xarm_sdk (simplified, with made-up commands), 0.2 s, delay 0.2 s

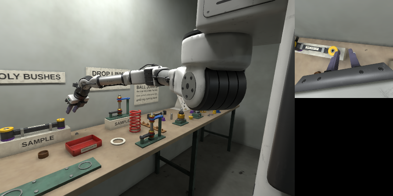R 1002 33 908, 61 18 -77, 29 -96 0, 30. Base. Camera 137 324 1119, 66 -73 -15, -74 -67 2
arm.set_servo_cartesian([1001.7, 33.4, 907.6, -179.9, -39.6, 16.6])
arm.set_gripper_position(233)
base.move(0.0, 0.0, 0.0)

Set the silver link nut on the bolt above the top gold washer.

arm.set_servo_cartesian([1030.5, 0.6, 831.4, -180.3, -39.7, 15.8])
base.move(-0.1, -0.1, 0.0)
